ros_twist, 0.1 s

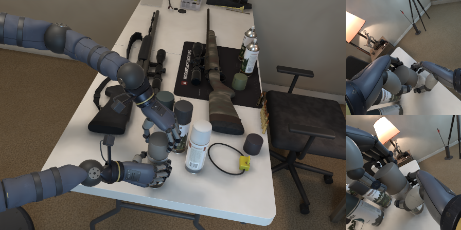R 732 146 113, 32 87 -37, 94 -34 0, 58, tips 17 12 124, 21 85 125, 4 85 125, -12 85 122, -28 80 109. L 732 143 187, 0 0 -100, -96 26 0, 55, tips 15 -13 124, 21 -83 126, 3 -84 125, -13 -76 121, -28 -78 109. Camera 801 -518 879, -4 76 -65, 99 14 10

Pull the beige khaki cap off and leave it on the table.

right_twist: {linear: {x: 0.000, y: 0.002, z: -0.006}, angular: {x: 0.00, y: 0.00, z: 0.00}}
right_gripper: {position: 0.044}
right_thumb: {thumb_x: 0.000, thumb_y: 0.000, thumb_z: 0.000}
right_index: {index_x: 0.000, index_y: 0.000, index_z: 0.000}
right_middle: {middle_x: 0.000, middle_y: 0.000, middle_z: 0.000}
right_ring: {ring_x: 0.000, ring_y: 0.000, ring_z: 0.000}
right_little: {little_x: 0.000, little_y: 0.000, little_z: 0.000}
left_twist: {linear: {x: -0.003, y: 0.001, z: 0.026}, angular: {x: 0.00, y: 0.00, z: 0.00}}
left_gripper: {position: 0.041}
left_thumb: {thumb_x: 0.000, thumb_y: 0.000, thumb_z: 0.000}
left_index: {index_x: 0.000, index_y: 0.000, index_z: 0.000}
left_middle: {middle_x: 0.000, middle_y: 0.000, middle_z: 0.000}
left_ring: {ring_x: 0.000, ring_y: 0.000, ring_z: 0.000}
left_little: {little_x: 0.000, little_y: 0.000, little_z: 0.000}
